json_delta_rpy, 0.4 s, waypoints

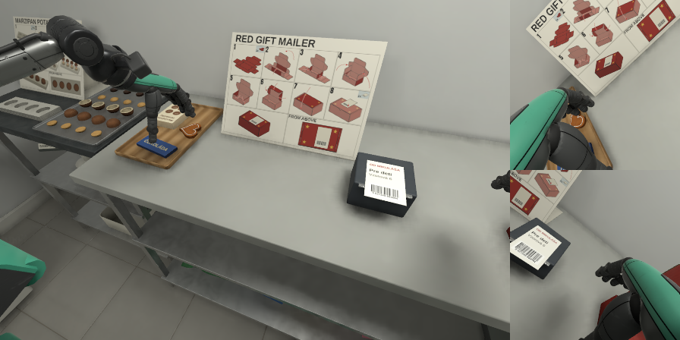R 427 -218 1042, 15 0 -99, 99 0 15, 96, tips 15 -12 123, 21 106 124, 4 106 125, -13 107 122, -28 103 103. L 475 384 1041, 0 0 -100, -99 16 0, 96, tips 15 13 123, 21 -106 124, 4 -106 125, -12 -107 121, -28 -104 102. Base. Head 22 38. Camera 122 30 1325, 67 30 -69, 37 -93 -4

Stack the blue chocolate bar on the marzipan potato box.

{"right": {"position": {"x": 1.1, "y": 1.3, "z": -0.3}, "rotation": {"roll": -0.1, "pitch": 0.1, "yaw": 0.0}, "thumb": {"thumb_x": 0.0, "thumb_y": -0.1, "thumb_z": 0.0}, "index": {"index_x": 0.1, "index_y": -0.7, "index_z": -0.1}, "middle": {"middle_x": 0.4, "middle_y": -0.6, "middle_z": -0.2}, "ring": {"ring_x": -0.1, "ring_y": -0.1, "ring_z": 0.0}, "little": {"little_x": -0.2, "little_y": 1.3, "little_z": -1.0}}, "left": {"position": {"x": 1.2, "y": 1.4, "z": -1.2}, "rotation": {"roll": -0.1, "pitch": 0.1, "yaw": 0.0}, "thumb": {"thumb_x": -0.3, "thumb_y": 0.0, "thumb_z": -0.3}, "index": {"index_x": 0.1, "index_y": -0.1, "index_z": 0.0}, "middle": {"middle_x": 0.0, "middle_y": -0.2, "middle_z": 0.0}, "ring": {"ring_x": 0.0, "ring_y": -0.1, "ring_z": 0.0}, "little": {"little_x": 0.4, "little_y": 0.3, "little_z": -0.1}}, "base": {"forward": 43.9, "left": 99.5, "turn_left": 0.0}, "head": {"pan": -0.1, "tilt": 0.0}}
